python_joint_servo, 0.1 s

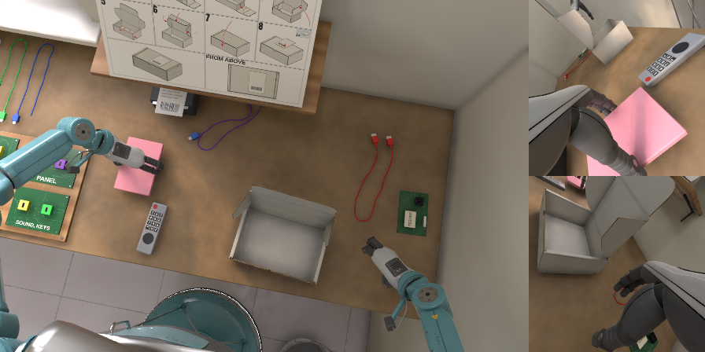R joints 13 114 -46 110 -15 22 95, 370 -470 123, 0 0 -100, 82 57 0, 72, tips 15 3 124, 21 91 126, 4 90 125. L joints 90 34 -109 65 134 -54 -85, 548 181 42, 0 1 -100, 7 100 1, 96, tips 15 9 124, 21 -102 125, 4 -102 125. Torso joints 253. Base. Camera 292 -204 1286, 22 3 -98, 14 -99 0
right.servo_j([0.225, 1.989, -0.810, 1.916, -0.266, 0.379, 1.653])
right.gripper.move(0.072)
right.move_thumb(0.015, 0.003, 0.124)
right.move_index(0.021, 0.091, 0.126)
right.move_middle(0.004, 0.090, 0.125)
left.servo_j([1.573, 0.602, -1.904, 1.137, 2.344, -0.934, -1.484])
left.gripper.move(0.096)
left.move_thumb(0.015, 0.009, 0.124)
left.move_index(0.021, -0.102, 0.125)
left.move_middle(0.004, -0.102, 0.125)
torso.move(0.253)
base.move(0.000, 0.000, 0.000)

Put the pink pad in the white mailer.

right.servo_j([0.219, 1.986, -0.806, 1.914, -0.268, 0.378, 1.654])
right.move_thumb(0.016, 0.003, 0.124)
right.move_index(0.021, 0.091, 0.125)
right.move_middle(0.004, 0.091, 0.125)
left.servo_j([1.659, 0.726, -1.953, 1.400, 2.293, -0.863, -1.366])
left.gripper.move(0.082)
left.move_thumb(0.015, -0.004, 0.126)
left.move_index(0.020, -0.092, 0.127)
left.move_middle(0.004, -0.098, 0.125)
torso.move(0.254)
